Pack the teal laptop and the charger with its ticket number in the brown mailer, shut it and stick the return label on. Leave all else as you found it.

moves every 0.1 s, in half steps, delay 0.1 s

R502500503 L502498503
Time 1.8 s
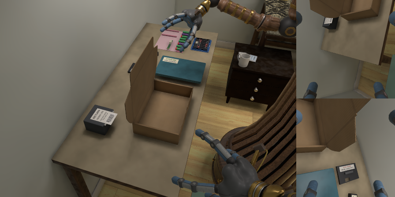C545 R530665534427551455451507587195t500390679i609500679m500609679r391500679e676648525 L538667345451553569585514550196t500610679i610500679m500390679r390500679e653637363

B504498499
B514492497
R499500503 L499498503 B526485494
B535480492
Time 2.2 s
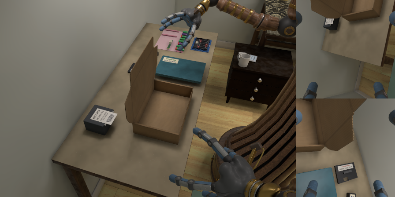C545 R528664536426551455452507587195t500390679i609500679m500609679r391500679e674648527 L535667347451552570585514550196t500610679i610500679m500390679r390500679e650637365

B538478491
B536479492
B529484493
B517491496
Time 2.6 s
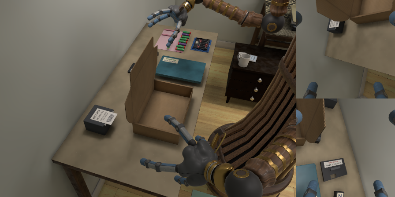C545 R511666551426551457454508588195t500390679i609500679m500609679r391500679e659648536 L513668361453553571587514547196t500610679i610500679m500390679r390500679e631637374

hold
hold
hold
hold
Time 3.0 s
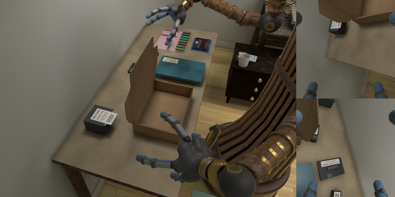C545 R512664551425551457454507589195t500390679i609500679m500609679r391500679e656648538 L513667362453552571587514547196t500610679i610500679m500390679r390500679e627637377

hold
hold
hold
hold
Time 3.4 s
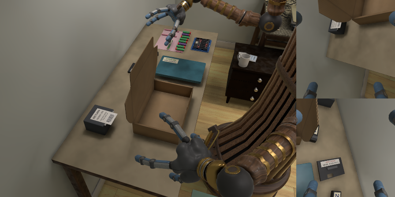C545 R510666552425551457454507589195t500390679i609500679m500609679r391500679e655648538 L511668363453553571587514547196t500610679i610500679m500390679r390500679e627637377

hold
hold
Li502500500r498500499
Li510500496r490500496
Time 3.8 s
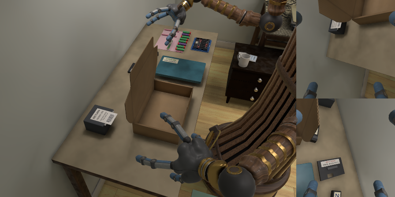C545 R511665551425551457454507589195t500390679i609500679m500609679r391500679e656648538 L512667362453552571587514547196t500610679i610500679m500390679r390500679e627637377

Li517500492r483500492
Li522500488r476500487
Li523500486r477500486
Li519500486r481500487
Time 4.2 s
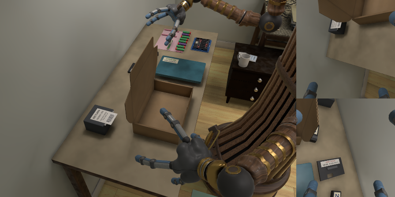C545 R510665552425551457454507589195t500390679i609500679m500609679r391500679e656648538 L511668362453553571587514547196t500610679i630500670m500390679r370500669e627637377

Li512500490
Lr494500495
hold
Rt500499499i502500499m500502499r498500499
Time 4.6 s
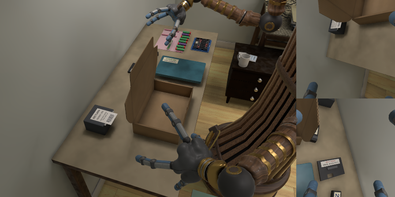C545 R510665552425551457454507589195t500390679i609500679m500609679r391500679e656648538 L512668362453553571587514547196t500610679i645500658m500390679r354500658e627637377

Rt500492496i508500496m500508496r492500496
Rt500482489i518500490m500518490r482500490
Rt500476484i524500486m500524486r476500486
Rt500481484i521500486m500521486r479500486
Ri513500491m500513491r487500491
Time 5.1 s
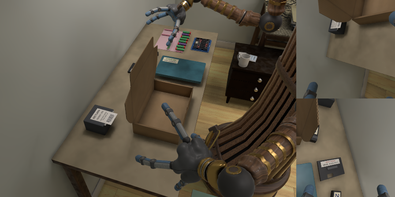C545 R510665552425551457454507589195t500373669i625500671m500625671r375500671e656648538 L512668362453553571587514547196t500610679i646500657m500390679r354500658e627637377

Rt500497496
hold
hold
R505504501501502497500 Lt500495500m500505500
R511512503500506493500 Lt500489500m500511500
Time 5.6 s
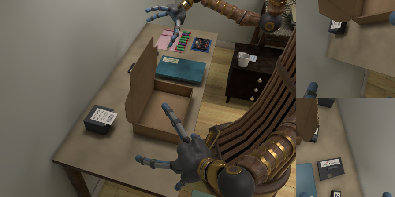C545 R510665552425551457454507589195t500363659i638500662m500638662r362500662e656648538 L512668362453553571587514547196t500610679i646500657m500390679r354500658e627637377

R519524500501510486500 Lt500488500m500512500
R526532500502512480500 Lt500491500m500511500
R532540499503516475500 Lt500494500m500511500
R537548499506520471500 Lt500495500m500511500
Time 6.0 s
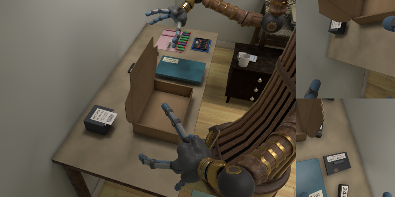C545 R514670552428559463461511592195t500363659i638500662m500638662r362500662e658648536 L512668362453553571587514547174t500597679i646500657m500404679r354500658e627637377

R537550499505520469500 Lt500495500m500511500
R537550499505520469500 Lt500493500m500511500
R537552499505520469500 Lt500492500m500511500
R538552500505520469500 Lt500492500m500512500
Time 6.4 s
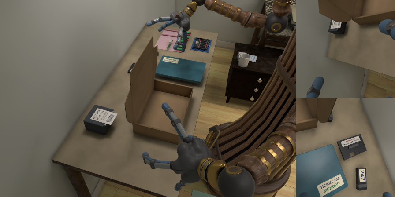C545 R522682551439575475478515597195t500363659i638500662m500638662r362500662e662648534 L512668362453553571587514547153t500589679i646500657m500417679r354500658e627637377

R537550499505520469500 Lt500492500m500512500
R537550499506520468500 Lt500492500m500505500
R537552499506520468500 Lt500492500m500505500
R536552501503520467500 Lt500492500
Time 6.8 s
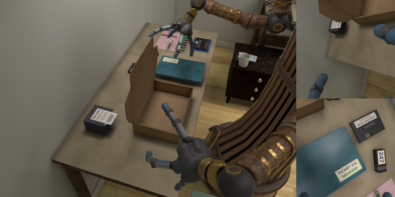C545 R530694551455588486497514599195t500363659i638500662m500638662r362500662e662648534 L512668362453553571587514547130t500579679i646500657m500430679r354500658e627637377

R535552500503520467500 Lt500492500
R535550500505520469500 Lt500496500
R537552499505520469500 Lt500500499
R537550499505518469500 Lt500496499i499500502m500507499r501500501
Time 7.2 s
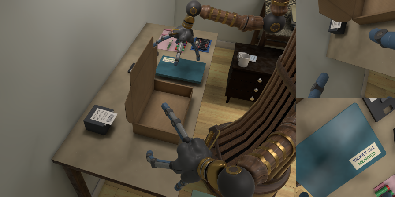C545 R538706551475597495516509598195t500363659i638500662m500638662r362500662e658648535 L512668362453553571587514547118t500570679i646500657m500432679r354500658e627637377

R531544500502516473500 Lt500498500i501500500m500501500r500500499
R526538500503514477500 Lt500496500i499500501m500505499r501500500
R520526502501510483500 Lt500500501i499500500m500497500r499500499
R513516502501506490500 Li500500499r497500497
